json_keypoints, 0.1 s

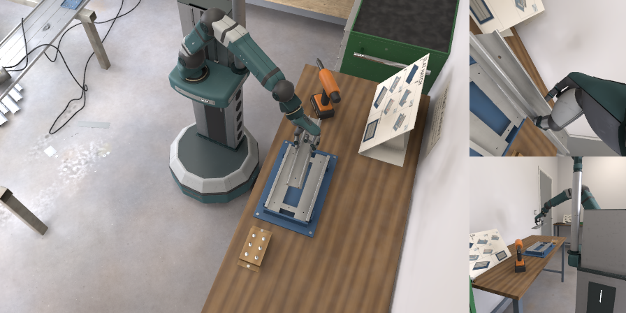R 293 625 285, 39 8 -92, -12 99 3, 25, tips 14 17 124, 16 70 125, 7 45 63. Base. Camera 1114 812 1542, -45 -27 -85, -47 88 -3
{"arm": {"points": [246.0, 616.0, 394.7, 295.4, 602.9, 283.8, 289.8, 647.9, 285.3], "thumb": [14.4, 16.9, 124.3], "index": [16.0, 69.9, 125.4], "middle": [6.7, 44.6, 63.3]}, "base": [0.0, 0.0, 0.000]}

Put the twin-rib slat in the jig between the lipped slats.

{"arm": {"points": [245.1, 615.6, 395.7, 293.7, 609.8, 285.1, 289.9, 640.3, 286.1], "thumb": [15.5, 40.1, 119.2], "index": [18.2, 48.0, 119.1], "middle": [6.7, 44.7, 63.3]}, "base": [11.9, 0.0, 0.000]}
